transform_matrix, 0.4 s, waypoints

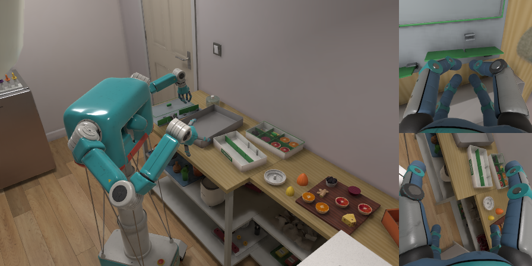R 425 -95 410, -4 77 -64, 100 3 -4, 126, tips 0 -73 123, 72 0 123, 0 72 123, -72 0 123. L 93 785 103, 13 17 -98, -6 99 16, 20, tips 0 16 123, 17 0 123, 0 -17 123, -16 0 123. Base. Camera 804 -1185 1172, -25 80 -54, 96 28 -3
right matrix: 0.013 0.999 -0.045 0.425 0.637 0.027 0.770 -0.095 0.771 -0.038 -0.636 0.410; gripper: 0.126; thumb: 0.000 -0.073 0.123; index: 0.072 0.000 0.123; middle: 0.000 0.072 0.123; ring: -0.072 0.000 0.123
left matrix: -0.989 -0.057 0.135 0.093 -0.034 0.985 0.167 0.785 -0.142 0.160 -0.977 0.103; gripper: 0.020; thumb: 0.000 0.016 0.123; index: 0.017 0.000 0.123; middle: 0.000 -0.017 0.123; ring: -0.016 0.000 0.123
base: 0.000 0.000 0.000

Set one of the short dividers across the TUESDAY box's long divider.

right matrix: 0.012 0.999 -0.045 0.425 0.637 0.027 0.770 -0.095 0.771 -0.038 -0.636 0.410
left matrix: -0.990 -0.056 0.129 0.103 -0.035 0.987 0.159 0.794 -0.136 0.153 -0.979 0.038; middle: 0.000 -0.016 0.123
